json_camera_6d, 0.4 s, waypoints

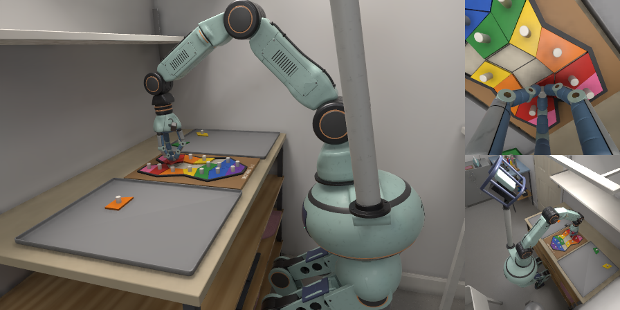R -210 2 1104, 13 95 28, -99 11 10, 8, tips 0 -11 146, 10 5 146, -11 6 146. Base. Camera 404, -4 -94 -33
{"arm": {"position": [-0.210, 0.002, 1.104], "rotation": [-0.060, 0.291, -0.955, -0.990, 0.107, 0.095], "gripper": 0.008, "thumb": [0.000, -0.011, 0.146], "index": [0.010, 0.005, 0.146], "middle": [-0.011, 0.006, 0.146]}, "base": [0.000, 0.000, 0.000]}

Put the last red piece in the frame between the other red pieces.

{"arm": {"position": [-0.209, 0.006, 1.106], "rotation": [-0.061, 0.291, -0.955, -0.990, 0.107, 0.095], "gripper": 0.000, "thumb": [0.000, 0.004, 0.137], "index": [-0.007, -0.005, 0.134], "middle": [0.008, -0.004, 0.133]}, "base": [0.000, 0.000, 0.000]}
